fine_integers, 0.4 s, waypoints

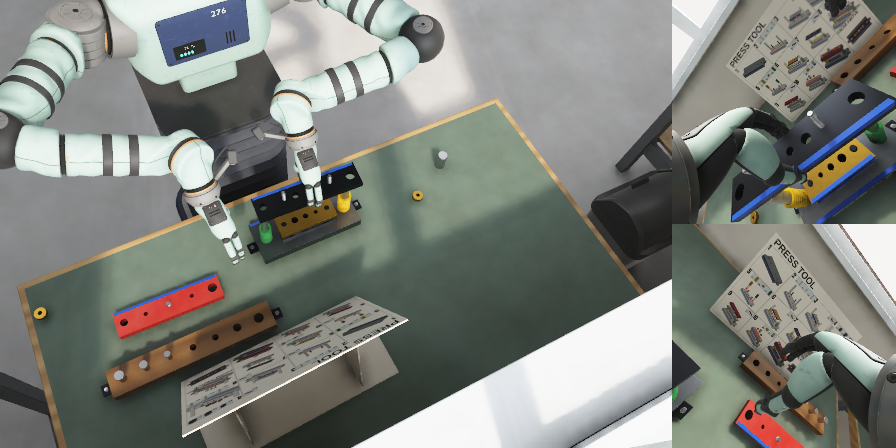R 483 -120 216, -1 3 -100, 100 1 0, 69, tips 13 -1 105, 20 80 106, 5 81 105. L 427 73 179, 0 0 -100, -100 0 0, 49, tips 10 -7 105, 21 -68 106, 7 -69 105. Base. Camera 976 -177 1229, -38 23 -89, 44 90 4
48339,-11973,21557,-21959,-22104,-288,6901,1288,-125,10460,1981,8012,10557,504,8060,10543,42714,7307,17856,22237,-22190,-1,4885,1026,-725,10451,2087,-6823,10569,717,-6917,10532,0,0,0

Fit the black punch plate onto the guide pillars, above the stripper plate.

48265,-11853,21579,-21970,-22117,-276,6888,1289,-195,10462,1983,8071,10552,501,8081,10537,42365,7066,15753,22224,-22183,-29,3431,1816,-5727,8451,1793,-4239,9876,443,-4273,9572,11,4,-2
